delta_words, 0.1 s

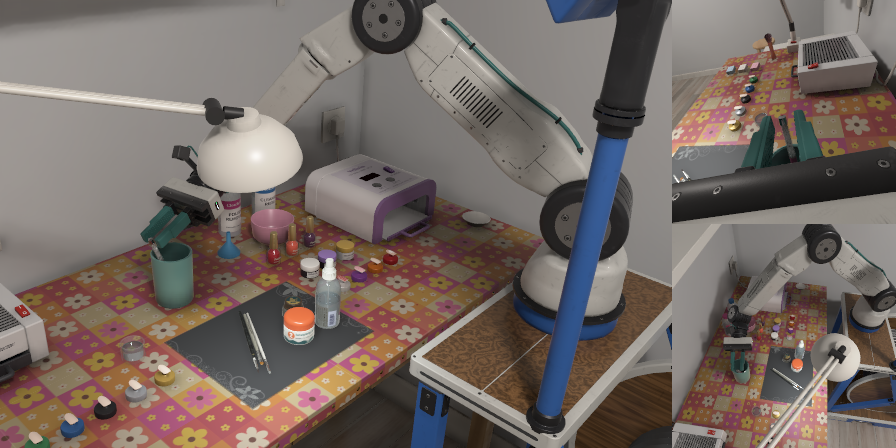R -290 586 1064, -50 36 -78, -84 0 54, 24. Camera 731, 2 46 89, 100 -4 0

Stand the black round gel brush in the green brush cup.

R right 10 up 14 away 13 tipaway 0
